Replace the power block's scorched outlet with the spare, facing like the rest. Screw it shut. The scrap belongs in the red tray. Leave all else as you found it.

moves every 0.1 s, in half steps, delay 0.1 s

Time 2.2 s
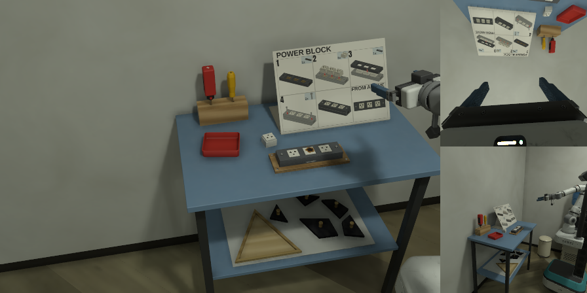C538 R602642491473525593405509471110e685605376

hold
B500500502
B500500508
B500500517
B500500528
B500500540
R499500498 B500500552
B500500563
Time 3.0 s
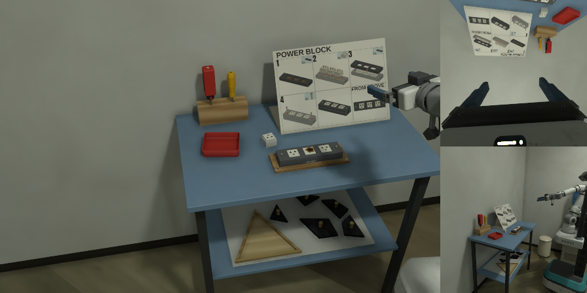C538 R597642489469525592406509466110e685605377

R497500500 B500499574
B500499583
R499500498 B501499591
B501498602
R499500498500498500500 B501498611
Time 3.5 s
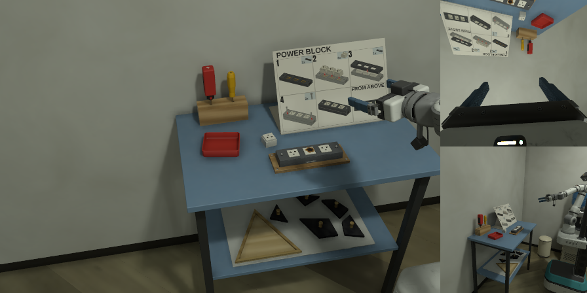C538 R579642476453525585414509450110e686605383

B500497617
B500497623
B502497627
B501494630
B500493632
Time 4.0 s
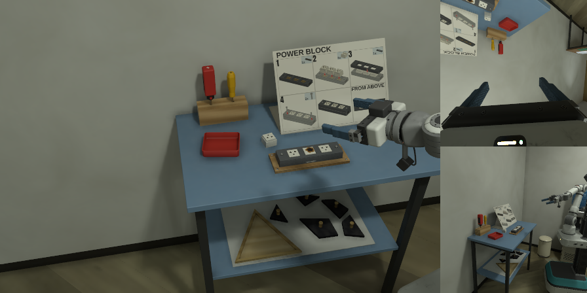C538 R555642450431525568432509427110e685605391

B502495632
B500491627
B497489620
B502494614
B499489610
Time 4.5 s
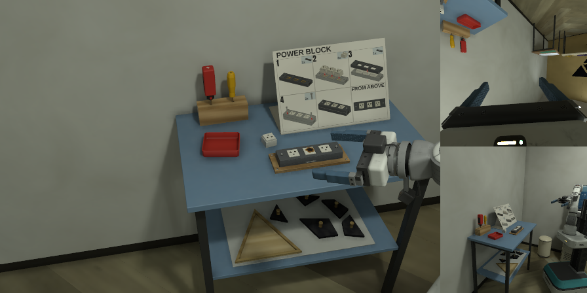C538 R539641411412525540461508408110e680605400

B497487599
B500492593
R481510495 B499488589
B499486580
B503489576
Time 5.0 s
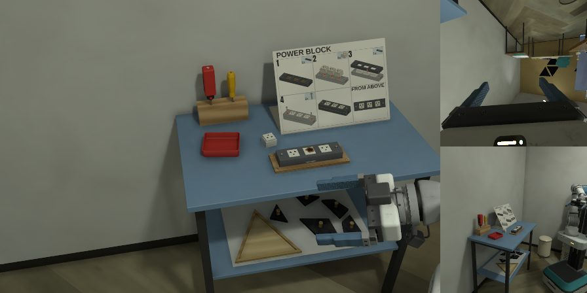C538 R539641380404525516486508401110e677606404

B503486570
R505498506 B502484561
B502485555
B502485547
B502484535
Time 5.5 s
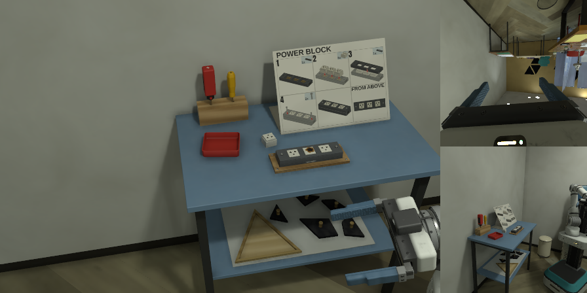C538 R539642359403525500503509400110e674606407

R502498503 B503484524
R494502499500502500500 B505484515
B510484509
B516484508
B523484509
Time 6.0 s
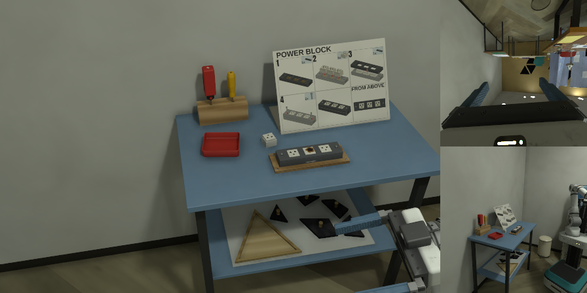C538 R539642356403525498504509400110e671605407

B531485513
B538486516
B543487518
B549488518
B554488519
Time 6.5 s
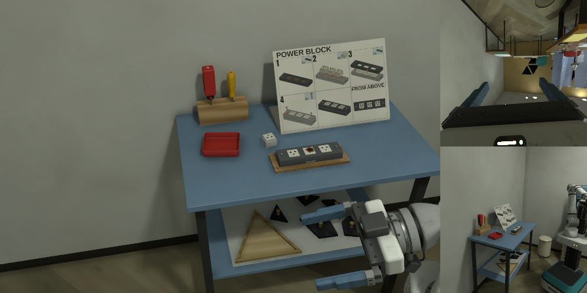C538 R523642362403525499503509400110e654605412

B558489519
B562490520
B565491520
B566492520
B567493520
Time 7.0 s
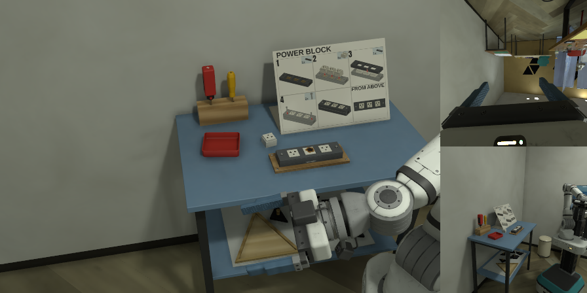C538 R496642370403525499503509400110e626605421

B568494520
B567495520
B565495521
B562496521
B558497521
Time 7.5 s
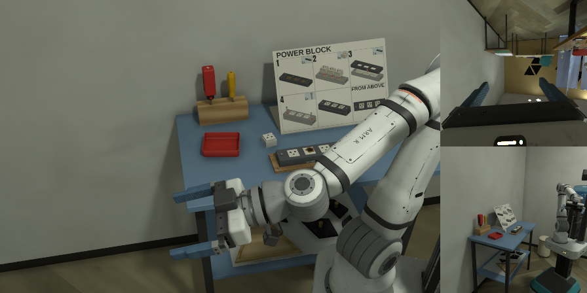C538 R466642379403525499503509400110e596605429

B553498521
B548498521
B543499521
B536499521
B529500521
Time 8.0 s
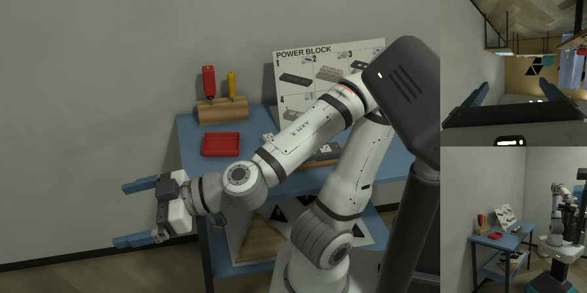C538 R442642386403525499503508400110e574605436

B522500520
B515500518
hold
hold
hold
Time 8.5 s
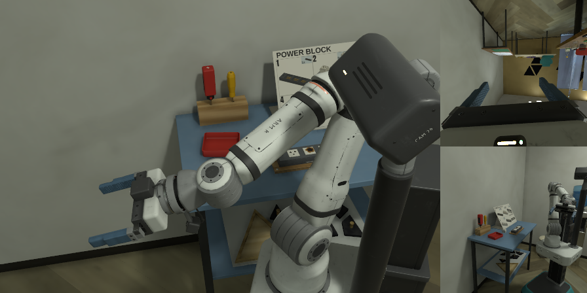C538 R436642385403525496506508401110e568605438

hold
hold
hold
R497500512497504500466 B500500500
R491504527492510499500
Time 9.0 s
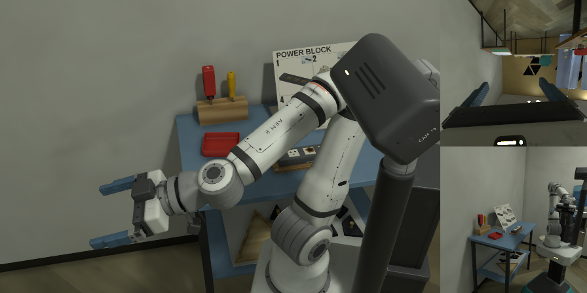C538 R436642385403525496506508401110e568605438

R483506554483520498500
R479510577476528496500
R473512599469536496500
R472514613464544495500
R472514621462546497500
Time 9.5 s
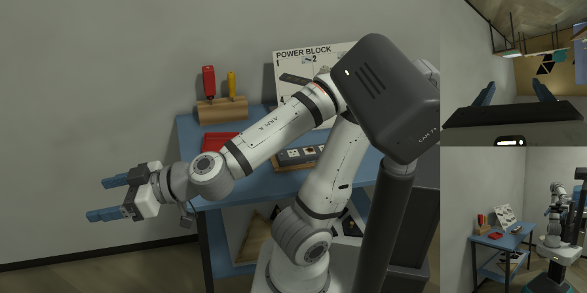C538 R431644402405528512484489402076e570605430

R476516622462548499500
R479516623461550502500
R483516622461550505500
R485516621461550505500
R489516620462550507500
